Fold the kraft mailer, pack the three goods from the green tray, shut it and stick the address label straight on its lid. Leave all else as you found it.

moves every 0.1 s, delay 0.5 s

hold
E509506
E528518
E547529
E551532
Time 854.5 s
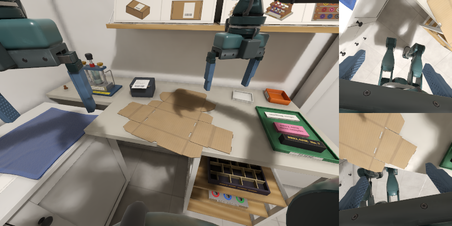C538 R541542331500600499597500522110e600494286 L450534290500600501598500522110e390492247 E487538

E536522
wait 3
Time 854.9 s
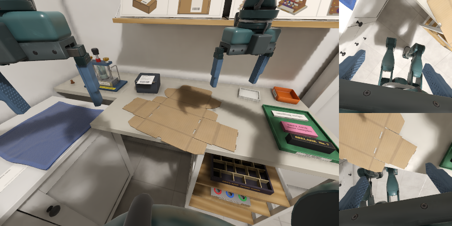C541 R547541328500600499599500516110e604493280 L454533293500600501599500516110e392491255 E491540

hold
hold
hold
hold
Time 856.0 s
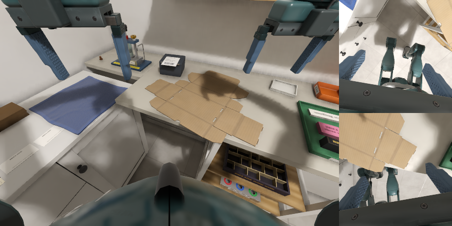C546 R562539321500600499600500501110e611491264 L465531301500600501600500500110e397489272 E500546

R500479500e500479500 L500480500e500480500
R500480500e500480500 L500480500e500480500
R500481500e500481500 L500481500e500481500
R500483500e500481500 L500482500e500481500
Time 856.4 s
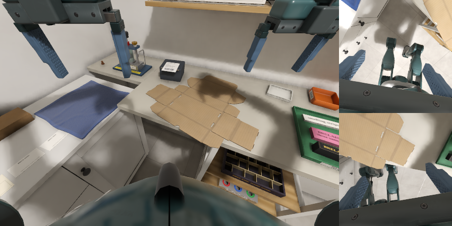C546 R562537321500600499600500501110e611491264 L465530301500600501600500500110e398490272 E500546

R500482500e500481500 L500482500e500481500
R500481500e500481500 L500481500e499481500
R500480500e500480500 L500480500e500481500
R500482500e500481500 L500482500e499481500
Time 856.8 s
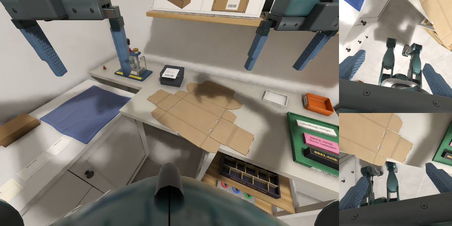C546 R563537321500600499600500501110e610491264 L465529301500600501600500500110e398489272 E500546

R499482500e500481501 L500482500e499481500
R500480500e500480501 L500480500e500480500
R500480500e500480500 L500480500e500480500
R500480500e500480500 L500480500e500480500
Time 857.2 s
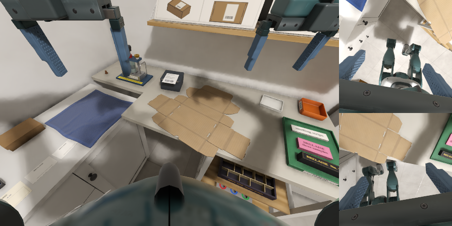C546 R563537321500600499600500501110e610491264 L465529301500600501600500500110e398490272 E500546

R500480500e500480500 L500480500e500480500
R500481500e501480500 L500481500e499480500
R500486500e502482501 L500486500e499481501
R500492500e501488501 L500492500e499487500
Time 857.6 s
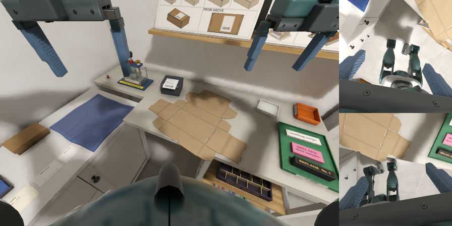C546 R562537321500600499600500501110e610491264 L465529301500600501600500500110e398490272 E500546

L500497500e499495500
hold
R500499500
hold
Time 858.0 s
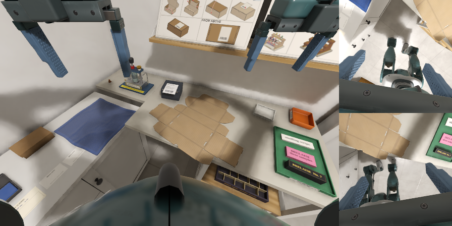C546 R562538321500600499600500501110e610491264 L465530301500600501600500500110e398490272 E500546

hold
hold
L500500501
L501501504502502499500
L503503509503504498500
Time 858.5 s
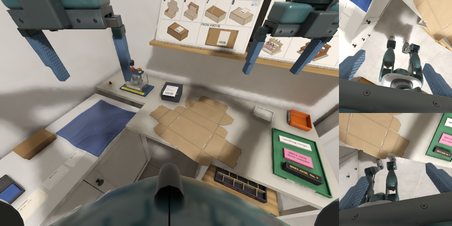C546 R562539321500600499600500501110e611491264 L465531301500600501600500500110e397489272 E500546

L505505513505506497500
L506506516507507496500
L507506520508509496500
L508507524510511495500
L510507528513513495500
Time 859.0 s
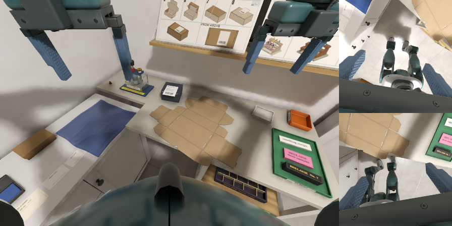C546 R562539321500600499600500501110e611491264 L465532302501600503600499498110e397489272 E500546

L511506531515515495500
L513506533517518495500
L514505535519520496500
L514503536521521497500
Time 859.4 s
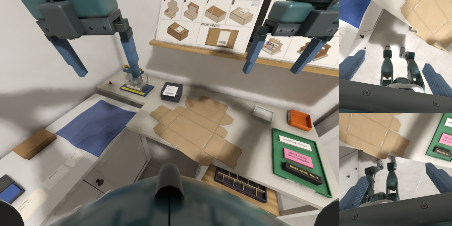C546 R562539321500600499600500501110e611491264 L468535311509599515598494483110e396493275 E500546

L515500537524522498500
L516497536527524500500
L517494534530526501500
L518491531533527503500
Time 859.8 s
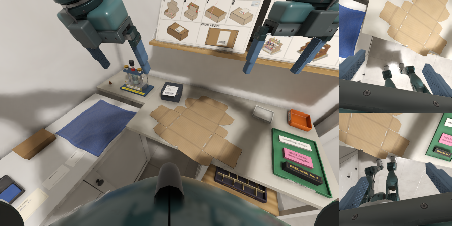C546 R562539321500600499600500501110e611491264 L473537324520593532591494460110e395497278 E500546

L519489527535526505500
L520485522538527507500e494522505
L520482514540527508500e493524504
L520480506543526509500e493523503
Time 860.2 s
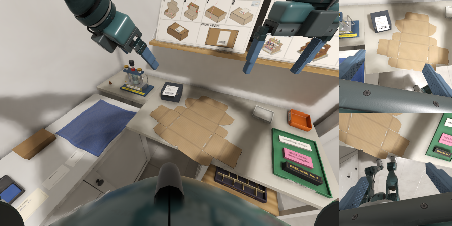C546 R562539321500600499600500501110e611491264 L480537340537576554572514432110e393504281 E500546

L521477497545525510500e495519502
L522477488546524512500e495517501
L523476478548524512500
L523478468550524512500
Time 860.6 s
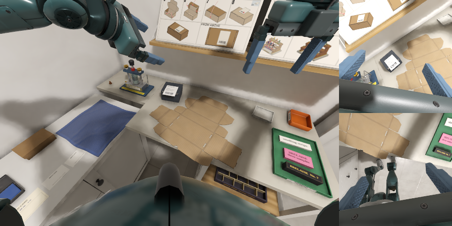C546 R562539321500600499600500501110e611491264 L490530351560542569533565432110e389515284 E500546

L522482459550524512500
L521488452550524512500
L519496448550524512500
L515506445550525512500
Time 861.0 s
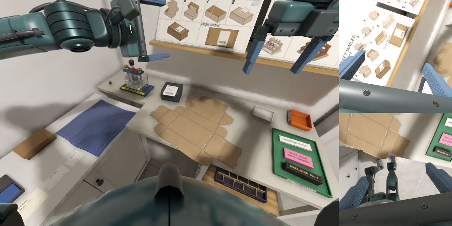C546 R562539321500600499600500501110e611491264 L499520346580508559501599486110e387522285 E500546

L510517445548525513500e500507502
L504527448547525514500e500507502
L499536454546525515500e500504502
L493542461544524516500e502501502
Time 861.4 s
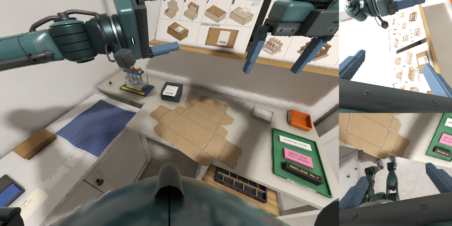C546 R562539321500600499600500501110e611491264 L509515326596492525491579560110e387526285 E500546

L487548469542524516500e502503502
L482551479540523517500e501505502
L477551488538523518500e501503502
L473548496535522519500e501502502
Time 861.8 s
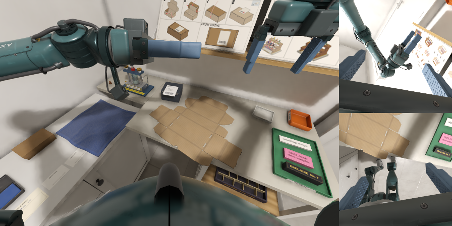C546 R562539321500600499600500501110e611491264 L511523306599505490508527596110e387528286 E500546

L470547504533521519500e502502502
L468542511531519519500e501501501
L467536516528517520500e502501502
L467530520525515520500e501502502
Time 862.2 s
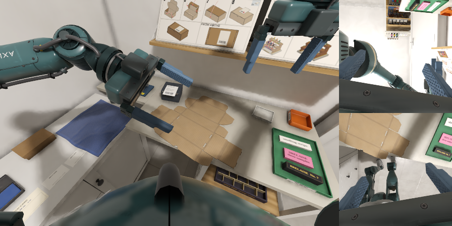C546 R562539321500600499600500501110e611491264 L505545294586542472542473587110e387530286 E500546

L468524522523514519500e502501502
L468519523521512519500e502502502
L469514523518510518500e501500501
L471509522516509517500e500502501
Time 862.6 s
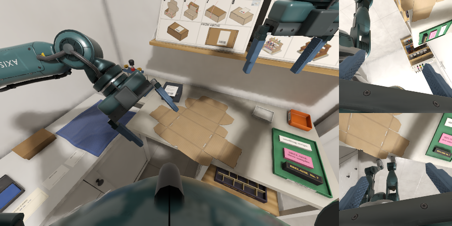C546 R562539321500600499600500501110e611491264 L491564297561577479574455550110e388531287 E500546

L474505520514507515500e501502501
L478503518512505514500e501502502
L480501516510504512500e501501501
L483500513508504510500e500500500
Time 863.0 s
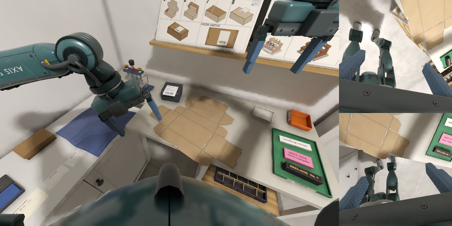C546 R562539321500600499600500501110e611491264 L477574307533594499593468520110e388532287 E500546

L486499511506503509500e501499501
L489499508505502507500e501501501
L493499506504501504500
L496499503502500502500
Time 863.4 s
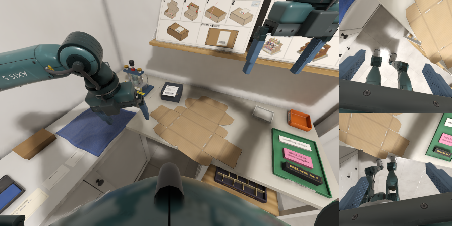C546 R562539321500600499600500501110e611491264 L466576315512598516599487505110e388533288 E500546

hold
hold
hold
R501500500
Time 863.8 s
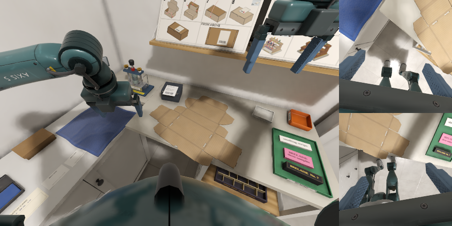C546 R562539321500600499600500501110e611491264 L460575320501597525600499501110e389533288 E500546

R503500500500501500500
R508500500501503499500
R514499499502504499500e505499491
R519499498502505499500e507500487
R524500497502507499500e509502485
R528501497502509499500e511504482
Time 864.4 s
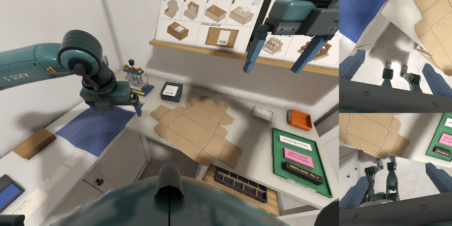C546 R562538321500600499600500501110e611491264 L460575320500597526600500501110e389533288 E500546

R532501495503510499500e512505480
R535503493503510499500e514508477
R537505491503511500500e515511476
R537509489502512501500e515514475
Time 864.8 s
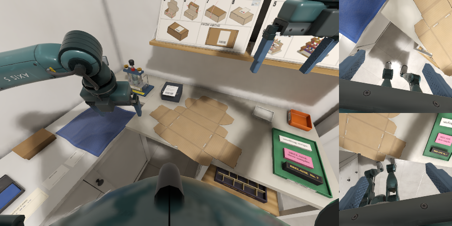C546 R568538321501600501600499495110e613491260 L460575320500597526600500501110e389533288 E500546

R536512488502512501500e515517475
R535516487501511502500e515520477
R531520486501510503500e515524478
R525524487501509503500e515529481
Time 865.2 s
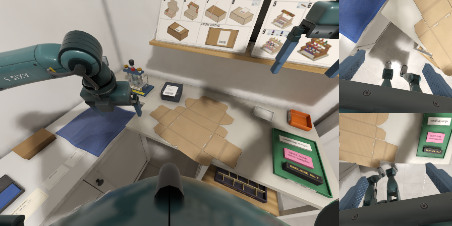C546 R582539318503600505598498480110e619494251 L460575320500597526600500501110e389533288 E500546

R519528489500508504500e513530485
R513531491500507505500e512534488
R505533494500504505500
R497534497499502505500e508535501
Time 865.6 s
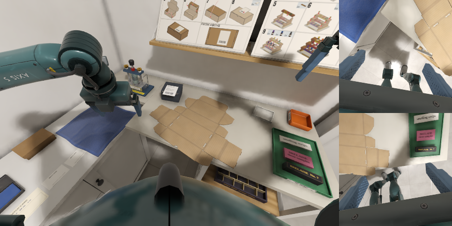C546 R598544313501600508593502463110e626502240 L460575320500597526600500501110e389533288 E500546

R490533501499500505500e506534506
R483531504499498505500e505535511
R477529507500495504500e502533517
R472526509500493502500e501531520
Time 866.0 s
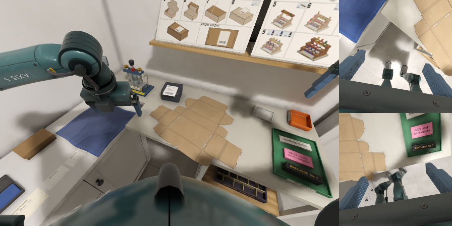C546 R607556308495599509587508452110e632516233 L460575320500597526600500501110e388533288 E500546

R468523510501492501500e498528525
R465518512501492500500e497520527
R464513512502490499500e494515530
R464510511503489498500e493511529
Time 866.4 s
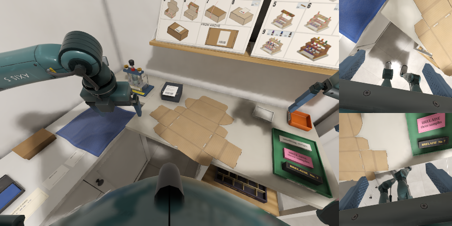C546 R602571309487599508586515452110e635532235 L460575320500597526600500501110e388533288 E500546

R465508509503489497500e492507529
R468505508503490496500e491501529
R471503508503490495500e492499526
R474502507504491495500e491497524
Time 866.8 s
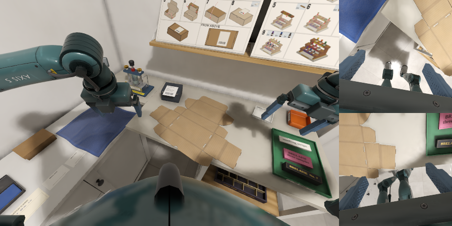C546 R589581313485599507591517462110e634544245 L460576320500597526600500501110e388533288 E500546

R477501505504492495500e491496522
R481499504503492495500e492496519
R484499503503493495500e492494517
R487499503503494496500e495493512
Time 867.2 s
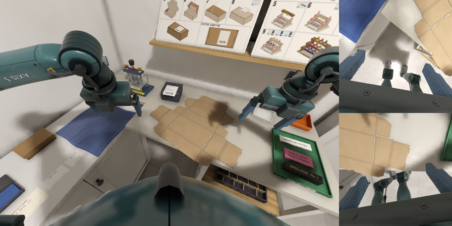C546 R574584317488599509597514478110e630546258 L460575320500597526600500501110e388533288 E500546

R490499502502495497500e495494510
R493499502502497497500e496495508
R495500501502498498500e496496506
hold
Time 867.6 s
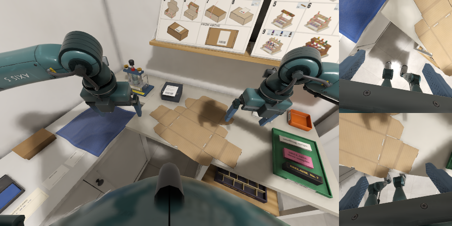C546 R564585319495599513599506492110e626545269 L460576320500597526600500501110e389533288 E500546

hold
hold
R500500500 B502501495
B507503482
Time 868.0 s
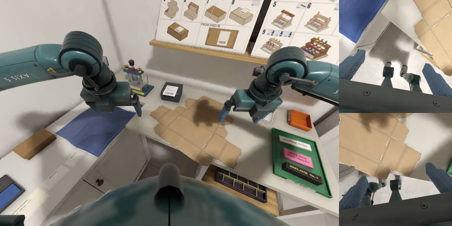C546 R559585320499599517600501499110e624542274 L460576320500597526600500501110e389533288 E500546

B514505466
B520507451
B524508441
B526509434
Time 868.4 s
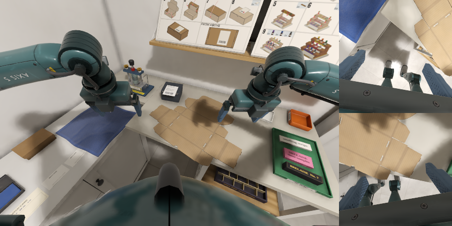C546 R559584321500598518600500500110e623542274 L460575320500597526600500501110e388533288 E500546

B527509431
B526509433
B524508439
B520507449
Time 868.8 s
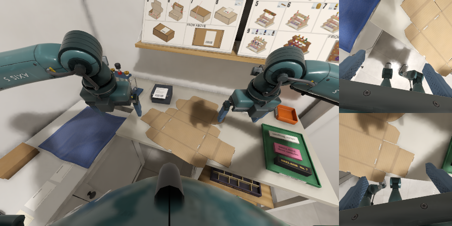C546 R559584321500598518600500500110e623542276 L460575320500597526600500501110e388533284 E500546

B515506462
B509504477
hold
hold
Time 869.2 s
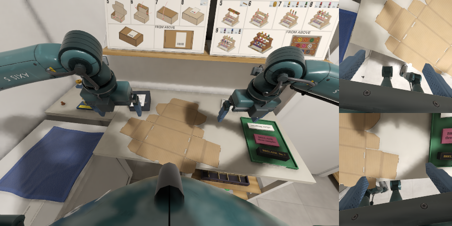C546 R559584321500598518600500500110e623542274 L460575320500597526600500501110e389533288 E500546

hold
hold
hold
R480511503500501500460 L509510505501501500470
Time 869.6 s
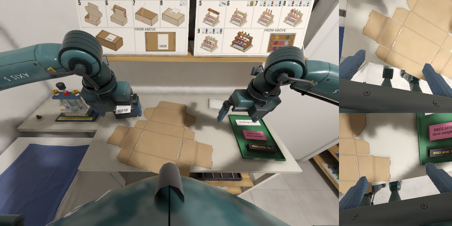C546 R559584320500598518600500500110e623542274 L460575320500597526600500501110e389533288 E500546

R460523505500503500460 L517521509502503500500
R453528509499504500460 L517528510503504500500
R454527511499505500500 L513530507504505499500
R454526511500505501500 L511531504505505499500
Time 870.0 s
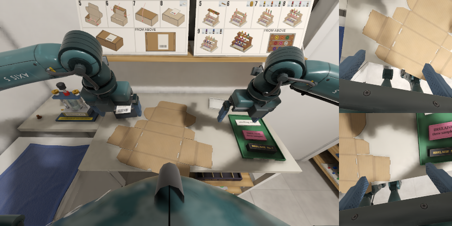C546 R559584321500598518600500500110e623542274 L460575320500597526600500501110e389533288 E500546

R455526514500505501460 L510531504505505499500
R457527519499505500460 L509532504504505499500
R460528523499505500467 L507533503504505500500
R464527528500505501500 L506533503504505500500
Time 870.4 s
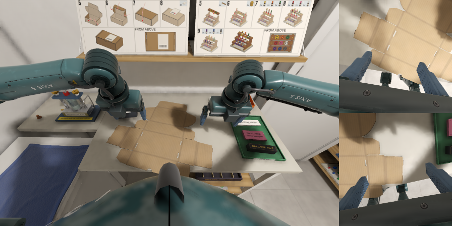C546 R540595324501599516600500494101e610548289 L467586324502595530600499495080e393538292 E500546

R469526534500505501500 L507533503504506499500
R476526540500504500500 L506533503505506499500
R484525544500504500500 L504533503505505499500
R493524546500505501500 L504532503504505499500
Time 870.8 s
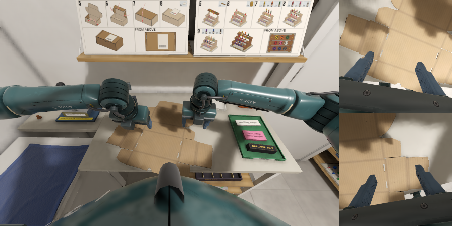C546 R521607332502599515599499487065e592554301 L471600325505593536599499488080e395546293 E500546

R501524546500504501500 L504531503503504500500
R506522542500502500500 L503528504502502500500
R507518534 L502523504
R505510520 L501513503
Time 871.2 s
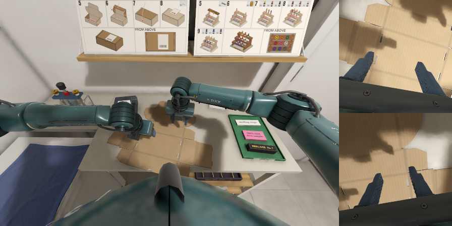C546 R511618346504599514598499480050e578558305 L473613327509591541598500480080e395552292 E500546

hold
hold
hold
hold
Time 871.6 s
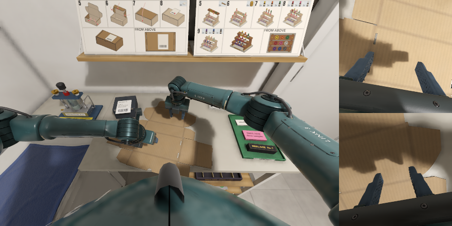C546 R510628364504599513597499475050e564561307 L474626329511589544597500476080e397559292 E500546

hold
R500510502 L501509500
R500519503 L501519499
R500519502 L501521499
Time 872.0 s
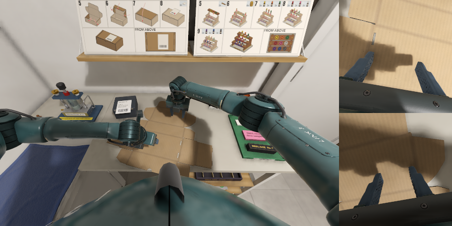C546 R511629367504599513597500476050e561561307 L475628329511589544597500476080e398561292 E500546

R500513501 L502516499
R501508500500497500500 L509515494500497501500
R501508500499493500500 L518515488499493501500
R502508499499491500500 L526515483498492501500
R503508498499491500500 L529516480497492501500
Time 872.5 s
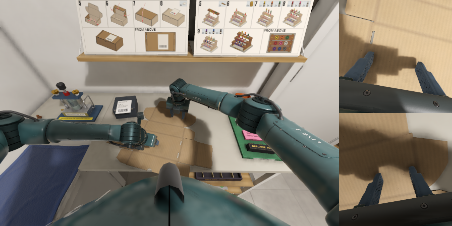C546 R511635368504599513597500476050e558564306 L475633329511589544597500476079e399563291 E500546

R503508498499491500500 L528516480497493501500
R503508498499491500500 L527515479496493502500
R504508498499491500500 L527515479496493501500
R504508499499492500500 L525515480496494501500
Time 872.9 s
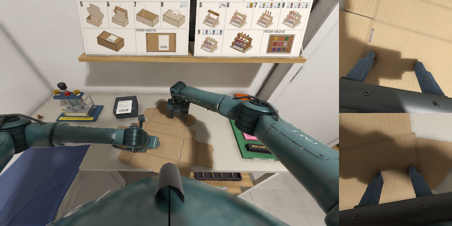C546 R512635369503599514598500482050e560564307 L479633328509588547598499483078e404567294 E500546

R503508500499495500500 L513515487496497501500
L501515494
L498515496
hold
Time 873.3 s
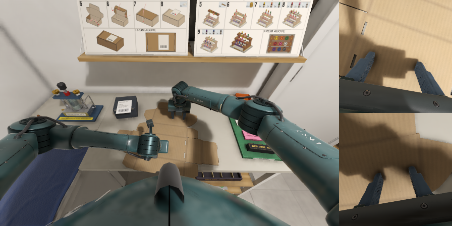C546 R513635369501599515600500493050e561564307 L487633323504587549600499494078e413571296 E500546

L498515497
hold
L497513497
L494505501
